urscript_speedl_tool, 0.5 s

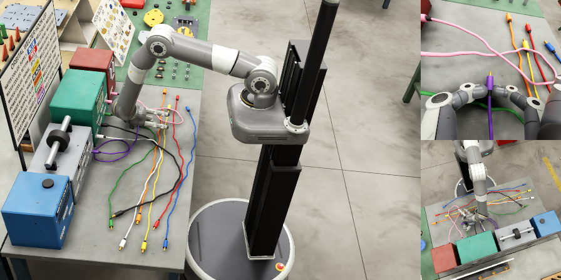R -194 1472 1716, 19 75 64, 98 -14 -14, 7, tips 0 -18 157, 30 126 156, 0 12 160, -30 126 155. Base. Camera 1490, 6 67 74, 100 -9 0

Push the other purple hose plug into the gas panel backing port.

speedl(in_tool([0.028, 0.136, -0.035, -0.27, -0.06, 0.29]), a=5)
rq_move(255)
set_thumb([0.000, 0.000, 0.000])
set_index([0.000, 0.000, 0.000])
set_middle([0.000, 0.000, 0.000])
set_ring([0.000, 0.000, 0.000])
set_base([0.000, 0.000, 0.000])
